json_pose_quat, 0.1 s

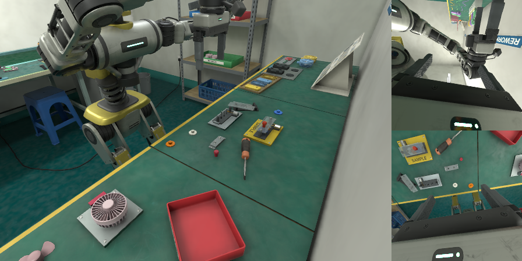R 403 20 315, 0 0 -100, 0 -100 0, 110. L 328 122 452, 0 -100 -9, 98 -1 18, 110. Base. Camera 709 -515 485, -46 68 -56, 83 55 -1
{"right": {"position": [0.403, 0.020, 0.315], "rotation": [0.000, 1.000, 0.000, 0.000], "gripper": 0.110}, "left": {"position": [0.328, 0.122, 0.452], "rotation": [0.518, 0.566, 0.475, -0.430], "gripper": 0.110}, "base": [0.000, 0.000, 0.000]}

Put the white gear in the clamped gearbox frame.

{"right": {"position": [0.403, 0.020, 0.314]}, "left": {"position": [0.327, 0.115, 0.426], "rotation": [0.510, 0.706, 0.392, -0.296]}}
